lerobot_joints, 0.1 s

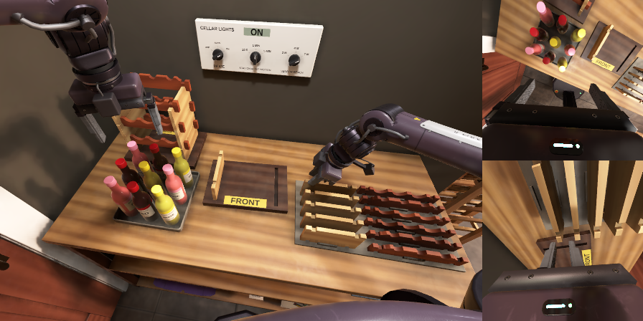R joints 62 72 -77 98 -61 -4 50, 492 -332 134, 21 21 -95, -87 48 -9, 25. L joints 134 21 -128 88 -72 41 150, 531 143 392, 0 0 -100, 0 -100 0, 110. Torso joints 819. Base. Head -12 50. Camera 131 -18 725, 62 -13 -77, -21 -98 0
{"right_j1.pos": 61.9, "right_j2.pos": 71.6, "right_j3.pos": -76.9, "right_j4.pos": 98.2, "right_j5.pos": -61.0, "right_j6.pos": -4.0, "right_j7.pos": 50.3, "right_grip.pos": 22, "left_j1.pos": 134.3, "left_j2.pos": 20.8, "left_j3.pos": -128.2, "left_j4.pos": 88.1, "left_j5.pos": -72.4, "left_j6.pos": 41.2, "left_j7.pos": 149.6, "left_grip.pos": 100, "t1.pos": 818.6, "forward.pos": 0.0, "left.pos": 0.0, "turn_left.pos": 0.0, "pan.pos": -12.1, "tilt.pos": 50.1}

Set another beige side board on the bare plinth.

{"right_j1.pos": 64.6, "right_j2.pos": 70.0, "right_j3.pos": -77.7, "right_j4.pos": 90.4, "right_j5.pos": -69.4, "right_j6.pos": -1.7, "right_j7.pos": 41.5, "right_grip.pos": 22, "left_j1.pos": 134.3, "left_j2.pos": 20.8, "left_j3.pos": -128.2, "left_j4.pos": 88.1, "left_j5.pos": -72.5, "left_j6.pos": 41.2, "left_j7.pos": 149.6, "left_grip.pos": 100, "t1.pos": 818.6, "forward.pos": 0.0, "left.pos": 0.0, "turn_left.pos": 0.0, "pan.pos": -12.0, "tilt.pos": 50.1}
